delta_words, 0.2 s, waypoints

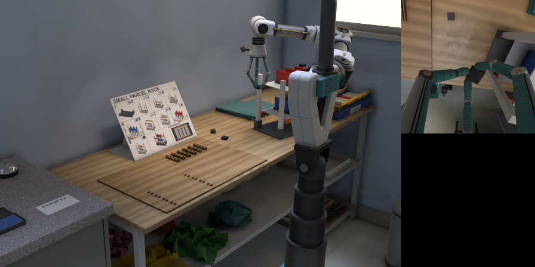R 265 667 2383, 0 100 0, 90 0 43, 16, tips 0 -3 199, 18 10 199, -17 9 199. Base. Camera 945, 0 36 93, 100 0 0

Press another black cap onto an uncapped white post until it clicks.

R right 46 up 42 away 29 cw 10 close 15t500505498i490495497m510496497 B500500500
